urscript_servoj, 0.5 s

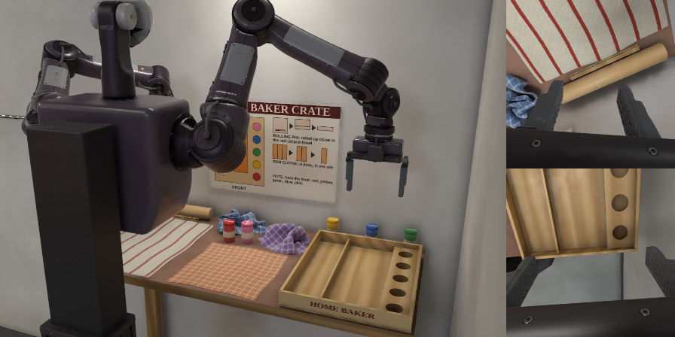R joints 148 -1 109 113 46 46 149, 311 -524 298, 0 0 -100, 0 -100 0, 110. L joints 127 32 -127 96 -71 23 119, 537 196 237, 10 4 -99, 50 87 8, 55. Torso joints 781. Base. Camera -828 -661 672, 89 35 -28, 37 -93 0
servoj([2.5854, -0.0140, 1.8998, 1.9765, 0.8100, 0.7989, 2.5992]) # right
rq_move(0) # right
servoj([2.2168, 0.5618, -2.2102, 1.6744, -1.2317, 0.4022, 2.0768]) # left
rq_move(128) # left
set_torso([0.781])
set_base([0.000, 0.000, 0.0000])

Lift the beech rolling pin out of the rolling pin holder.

servoj([2.5863, -0.0143, 1.8994, 1.9757, 0.8105, 0.8004, 2.5997]) # right
servoj([2.1336, 0.5789, -2.2161, 1.6398, -1.1620, 0.2856, 1.7612]) # left
